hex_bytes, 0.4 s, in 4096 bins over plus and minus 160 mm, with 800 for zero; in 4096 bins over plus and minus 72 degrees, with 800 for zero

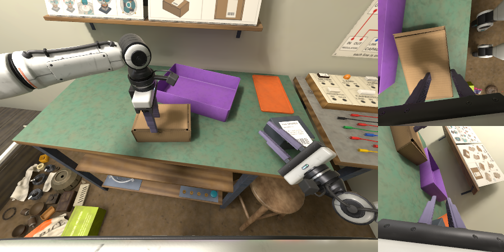R 264 399 300, -37 13 92, 46 -84 30, 30. L -125 420 351, 0 100 2, 1 2 -100, 60. Base. Head 0 52. Camera 516, 0 78 62, 100 0 0

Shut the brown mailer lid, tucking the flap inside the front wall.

4D98D537E7F67A65C2C3D8017FC7FD7E47FE801883800800800800800
